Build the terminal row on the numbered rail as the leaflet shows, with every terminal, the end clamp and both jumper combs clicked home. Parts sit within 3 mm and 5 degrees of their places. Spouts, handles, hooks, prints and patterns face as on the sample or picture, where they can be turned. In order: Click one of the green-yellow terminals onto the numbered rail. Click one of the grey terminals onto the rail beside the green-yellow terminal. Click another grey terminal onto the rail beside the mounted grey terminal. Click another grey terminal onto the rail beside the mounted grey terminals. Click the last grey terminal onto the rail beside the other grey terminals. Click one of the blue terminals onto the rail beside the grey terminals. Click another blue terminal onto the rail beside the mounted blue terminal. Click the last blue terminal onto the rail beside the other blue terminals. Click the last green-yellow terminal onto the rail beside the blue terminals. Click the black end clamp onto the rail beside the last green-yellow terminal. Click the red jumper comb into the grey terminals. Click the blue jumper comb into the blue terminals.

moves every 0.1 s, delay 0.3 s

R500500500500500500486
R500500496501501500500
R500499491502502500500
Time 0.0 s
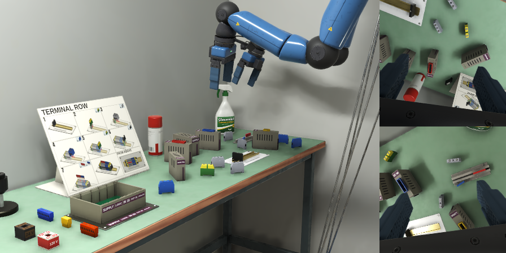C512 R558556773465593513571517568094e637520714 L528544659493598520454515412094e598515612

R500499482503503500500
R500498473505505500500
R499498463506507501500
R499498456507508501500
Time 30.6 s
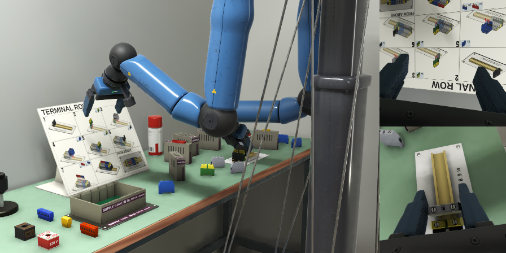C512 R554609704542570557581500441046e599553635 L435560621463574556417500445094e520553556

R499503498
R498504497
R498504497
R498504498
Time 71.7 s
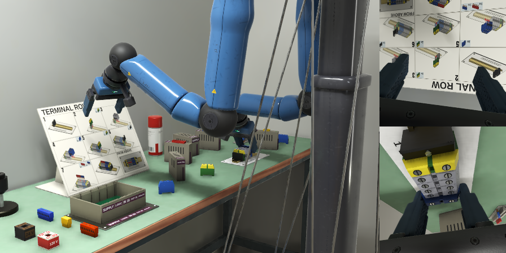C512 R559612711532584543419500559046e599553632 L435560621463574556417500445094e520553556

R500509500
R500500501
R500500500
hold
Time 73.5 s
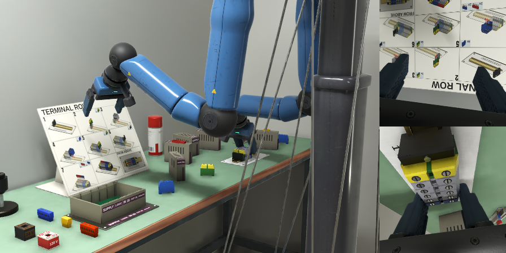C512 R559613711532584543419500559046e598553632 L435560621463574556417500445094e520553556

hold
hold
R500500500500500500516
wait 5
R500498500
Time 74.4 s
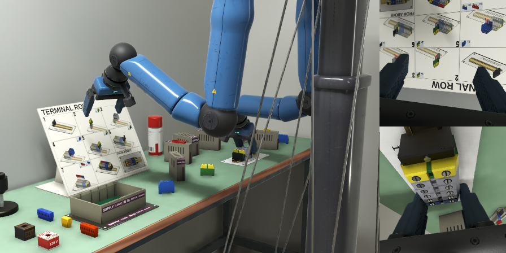C512 R559613711532584543419500559054e598553632 L435560621463574556417500445094e520553556

R500494500
R500489499
R500483498498499500500
R497481496496497502500
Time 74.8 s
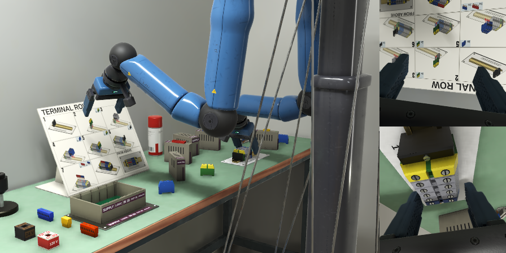C512 R559613711532584543419500559062e598553632 L435560621463574556417500445094e520553556

R489484486492493504500
R481488475488490504500
R474491464486489505500
R470493457486489506500
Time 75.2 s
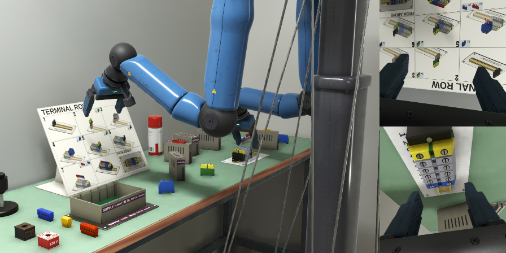C512 R557606709528587540417501556062e599553632 L435560621463574556417500445094e520553556

R468494453486490506500
R468495451485491506500
R469495451484491506500
R471495452484491506500
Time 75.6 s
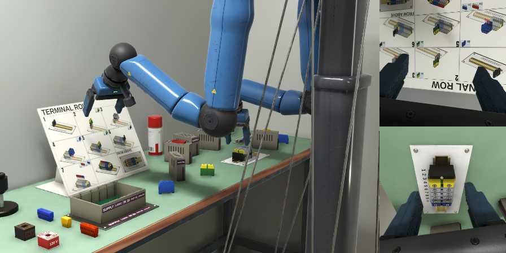C512 R545602693515595526409503541062e601553632 L435560621463574556417500445094e520553556

R471495453483491505500
R472495454483491505500
R471495455483491504500
R470494457483490503500
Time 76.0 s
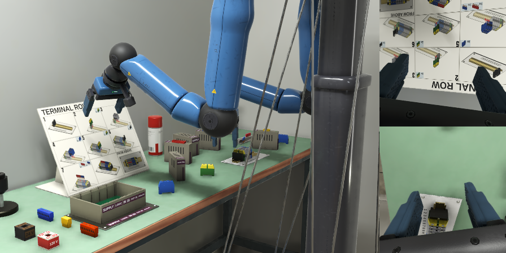C512 R532599672504600505404503527062e601553634 L435560621463574556417500445094e520553556

R468493458483490503500
R467494459483490503500
R467495459483490501500
R467496458483490500500
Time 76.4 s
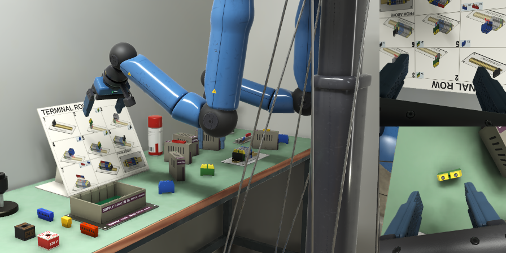C512 R519597653500598480401502512062e594553638 L435560621463574556417500445094e520553556

R468498456484490498500
R469501455484491496500
R471504453484491496500
R473507451484491496500
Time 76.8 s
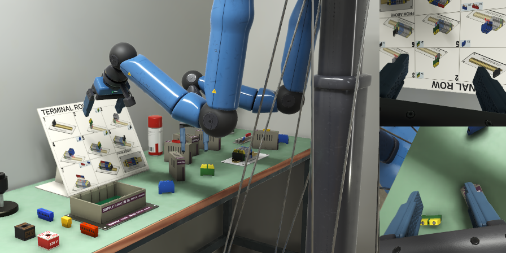C512 R505595635504590457400502495062e581553641 L435560621463574556417500445094e520553556

R475510450485491497500
R478512454487492499500
R485512467492494501500
R491511481496495503500
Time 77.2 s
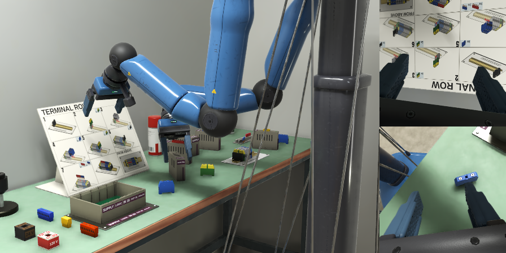C512 R492598614517577439402505480062e564549642 L435560621463574556417500445094e520553556

R496511492
R499509498
R500505500
hold
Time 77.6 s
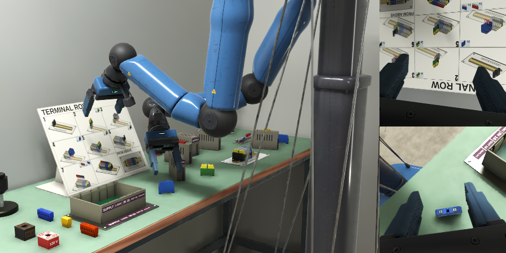C512 R486603601522571433405501470062e551544640 L435560621463574556417500445094e520553556

hold
R500501500
R501506500
R501512500500500501500
R500518500
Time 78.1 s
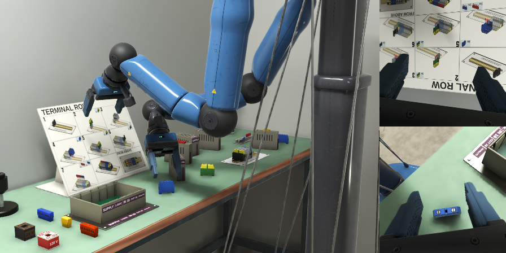C512 R486605602522571433405501470062e551544640 L435560621463574556417500445094e520553556

R500520500
R500515500
R500509500
R500504500
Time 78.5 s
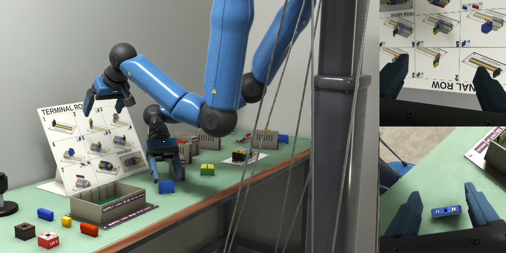C512 R486610601521571433405500470062e550544640 L435560621463574556417500445094e520553556

hold
hold
R500500500500500500460
R500500500500500500460
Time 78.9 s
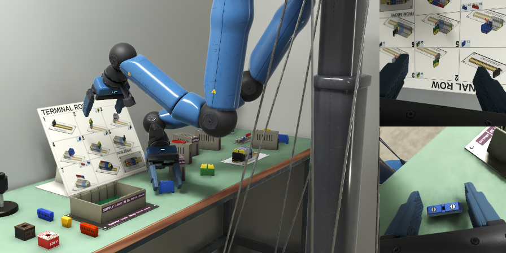C512 R486614601521571433405500470062e548543640 L435560621463574556417500445094e520553556

R500499500500500500460
R500499500500500500460
R500500500500500500490
R500500500500500500490
R500499500500500500490
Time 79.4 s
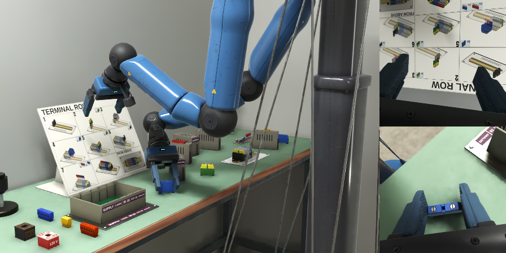C512 R486614601521571433405500470046e548543640 L435560621463574556417500445094e520553556

R500495500
R501490500
R501485501498497503500
R502481503496493506500
R502478507496492510500
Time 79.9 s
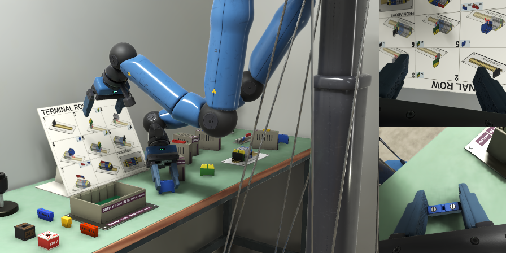C512 R486614601521571433405500470046e548543640 L435560621463574556417500445094e520553556

R502478511497492514500
R504479516498492516500
R506480520501491516500
R509480526504490514500
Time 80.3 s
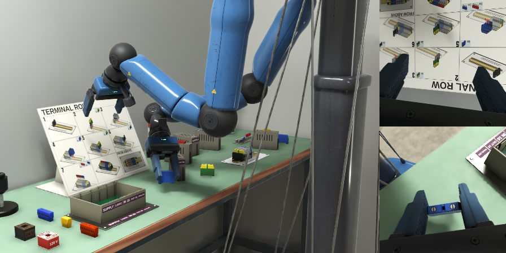C512 R487606603520570432408490463046e553545640 L435560621463574556417500445094e520553556

R511481531507489513500
R511485532508490512500
R511489531509490512500
R512492530510490512500
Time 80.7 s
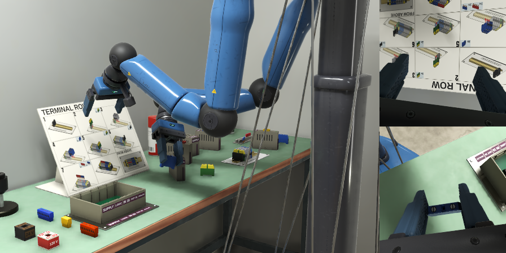C512 R490595614511576436420468448046e564549642 L435560621463574556417500445094e520553556

R512494529511491512500
R514497527511491511500
R515500526511490510500
R516503525512489508500
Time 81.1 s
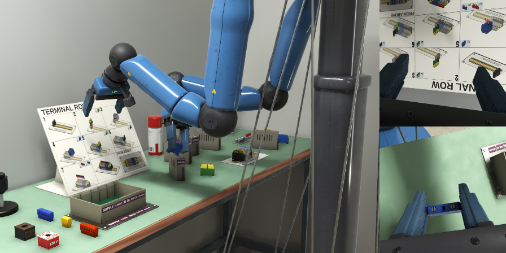C512 R495591626505585447434463434046e570551643 L435560621463574556417500445094e520553556

R518505525512488507500
R520507524512487505500
R521509524512487503500
R522510523512486502500
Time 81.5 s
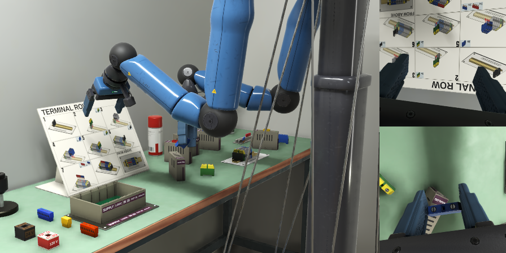C512 R501591638498593463451467419046e578553642 L435560621463574556417500445094e520553556

R523510523512485500500
R522510524511485498500
R522509525511486497500
R522506525510486496500
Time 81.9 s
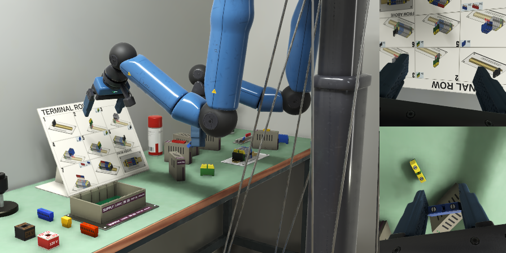C512 R511594648498598480471480406046e587553640 L435560621463574556417500445094e520553556

R522503527510485495500
R522501528510485494500
R522501529510485494500
R522499530509486493500
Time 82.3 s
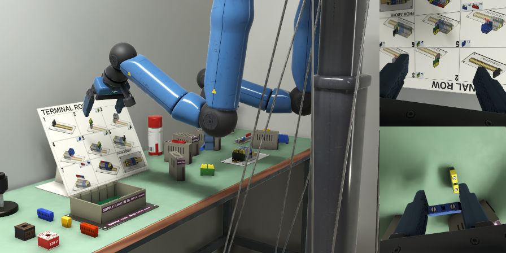C512 R521598659505600496492497400046e593554638 L435560621463574556417500445094e520553556

R522498532508486491500
R522498533508486491500
R522498533508486491500
R523498534507486490500
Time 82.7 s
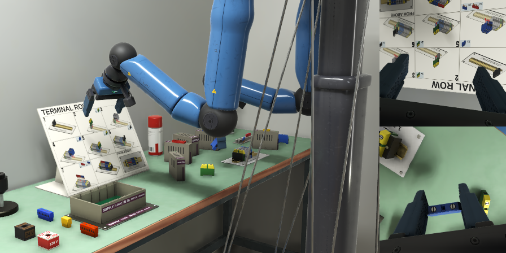C512 R531598672513598512515510402046e596553637 L435560621463574556417500445094e520553556

R524498535507486489500
R524499535506486489500
R524501534506486488500
R524503533506487488500
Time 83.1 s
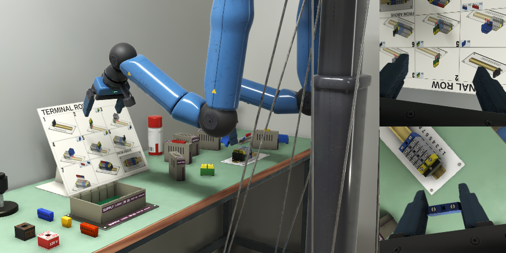C512 R541598687523594527538516409046e598553636 L435560621463574556417500445094e520553556

R523504532505487488500
R521505529504487487500
R518506525504488487500
R513508519504488487500
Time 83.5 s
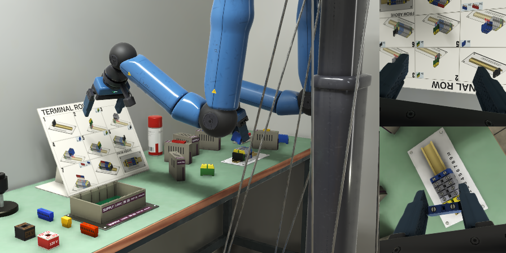C512 R552598702532586540559515421046e599553634 L435560621463574556417500445094e520553556

R509510513504488488500
R504514507503491491500
R501518502502495495500
R500516500
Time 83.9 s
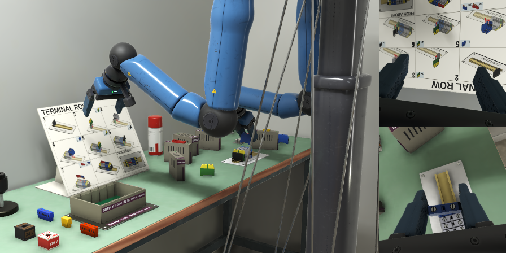C512 R560601713540576551575505434046e599553633 L435560621463574556417500445094e520553556

R500511500
R500505500
R500502500
hold
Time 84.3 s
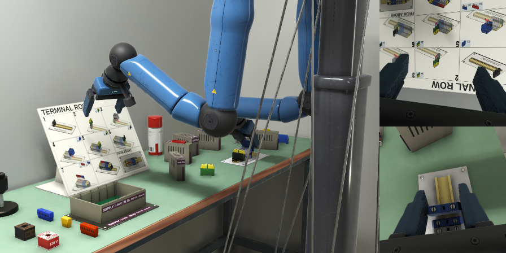C512 R561608715542571557581500441046e599553633 L435560621463574556417500445094e520553556

hold
hold
R499501499
R498503497
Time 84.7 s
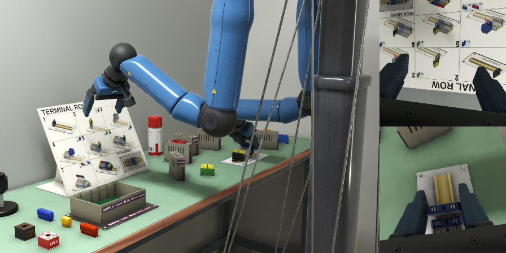C512 R561609715542571557581500441046e599553633 L435560621463574556417500445094e520553556

R498504497
R498504497
R499505498
R500505500
R500505500
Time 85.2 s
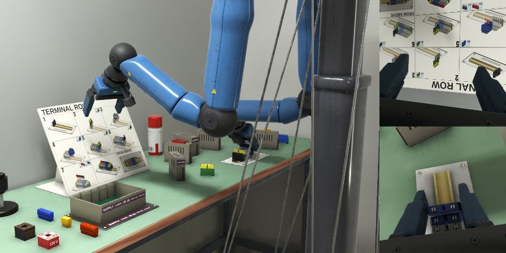C512 R561610714542571557581500441046e599553633 L435560621463574556417500445094e520553556

R499505500
R500506500
R500508500
R500510500
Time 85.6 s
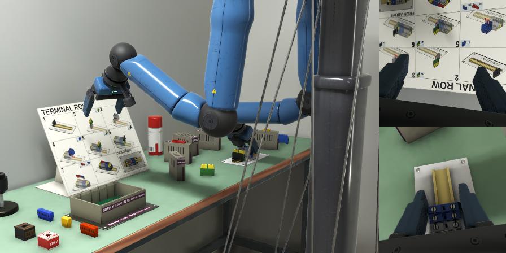C512 R560613714542571557581500441046e598553634 L435560621463574556417500445094e520553556

R500500500
hold
hold
R499500500
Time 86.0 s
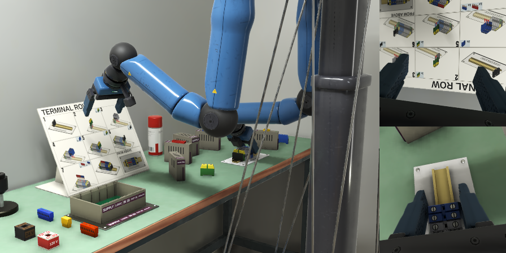C512 R560613713542570558581500441046e598553634 L435560621463574556417500445094e520553556

hold
hold
R499499500500499500500
R499498500
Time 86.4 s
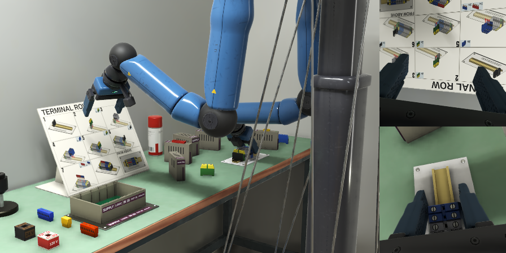C512 R560613713542571557581500441046e598553634 L435560621463574556417500445094e520553556

hold
hold
R500499500500500500500
hold
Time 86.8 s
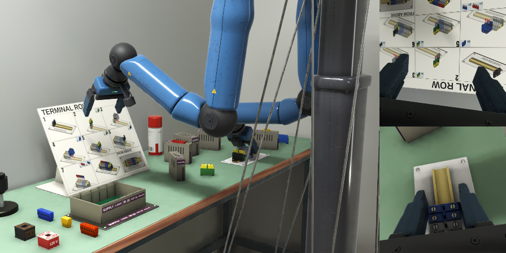C512 R560613713542571557581500441046e598553634 L435560622463574556417500445094e520553556

hold
hold
R500499499500500500516
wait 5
R500499500
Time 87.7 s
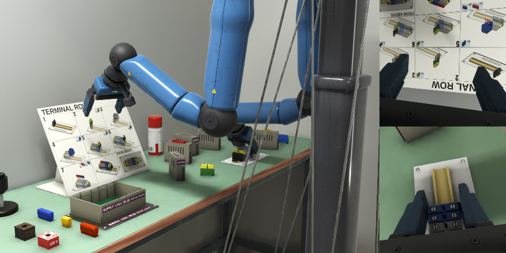C512 R560613713542571557581500441046e598553634 L435560622463574556417500445094e520553556

R500494501
R500488501500499500500
R500482500
R504479505
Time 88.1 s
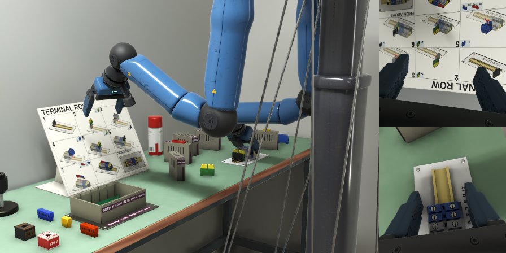C512 R560612713542571557581500441062e598553634 L435560621463574556417500445094e520553556

R513479518499498501500
R521481530498497501500
R525483537498497501500
R527483540498498501500
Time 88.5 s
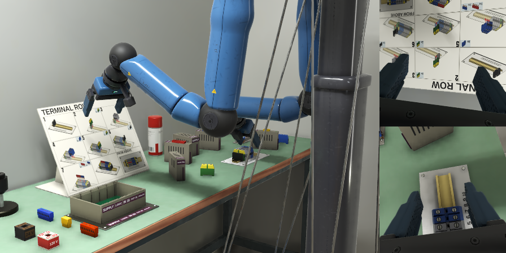C512 R561605714541571558581500442062e599553633 L435560621463574556417500445094e520553556

R528483541499498501500
R528484542499497501500
R529486542498497501500
R529488543498497501500
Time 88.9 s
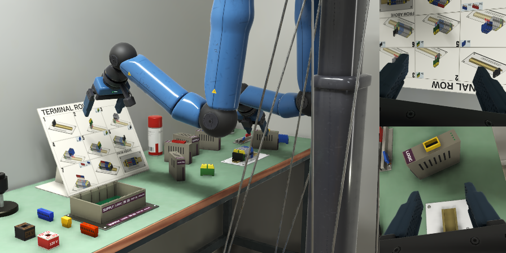C512 R571598729537574556583500445062e596553632 L435560621463574556417500445094e520553556

R529492543499497501500
R530498543499498501500
R529504543498498501500
R528511542498497501500
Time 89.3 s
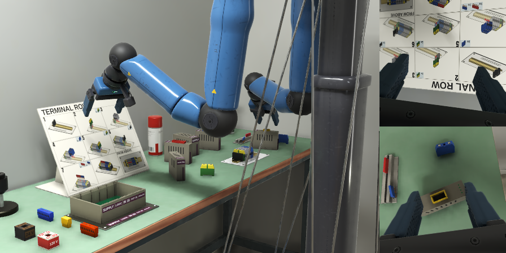C512 R584592748533576556586500449062e591554640 L435560621463574556417500445094e520553556

R527518540498497501500
R523522534499498501500
R515520522499498501500
R507517511
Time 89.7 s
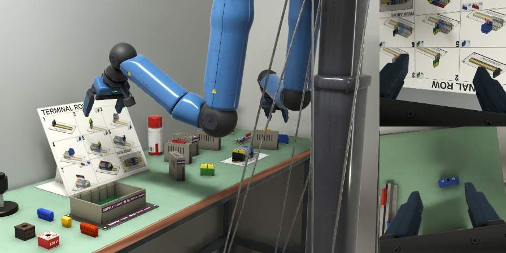C512 R597593766530578555588500452062e589552655 L435560621463574556417500445094e520553556

R502513504
R500509500
R500504500
hold
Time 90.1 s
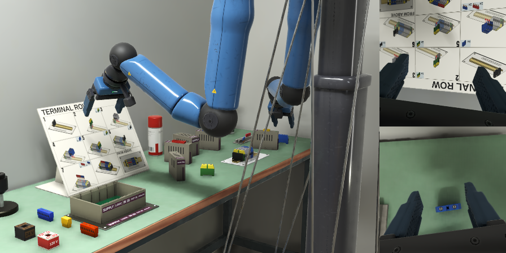C512 R605602777527580554589500454062e591550665 L435560622463574556417500445094e520553556

hold
R500506499
R500513498
R500519499
